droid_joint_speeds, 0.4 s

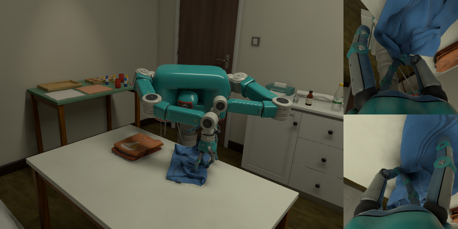R joints 84 5 -72 60 77 -86 -157, 476 67 26, 2 0 -100, -67 -74 -2, 1, tips 0 -7 124, 83 0 118, 0 8 126, -83 0 118. L joints 70 45 -68 129 -99 74 69, 308 61 73, -6 -33 -94, 89 -44 9, 0, tips 0 4 123, 76 0 121, 0 -8 121, -85 0 118. Torso joints 372. Base. Camera 1594 -90 655, -94 -1 -33, -2 100 3

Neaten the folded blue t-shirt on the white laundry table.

[0.04, -0.06, 0.02, -0.13, 0.01, 0.00, -0.06, 0.75, 0.000, -0.019, 0.001, 0.018, 0.000, -0.014, 0.000, 0.021, 0.000, -0.015, 0.000, -0.012, 0.00, 0.00, 0.00, 0.00, 0.00, 0.00, 0.00, 1.00, 0.000, 0.000, 0.000, 0.000, 0.000, 0.000, 0.000, 0.000, 0.000, 0.000, 0.000, 0.000, 0.000, 0.000, 0.000, 0.000]
